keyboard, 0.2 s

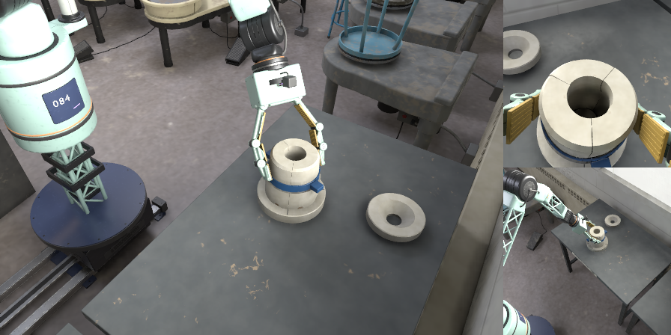R 103 695 705, 24 77 -59, -93 1 -36, 131. Camera 808, 0 70 71, 100 0 0

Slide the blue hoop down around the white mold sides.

> r1 z33
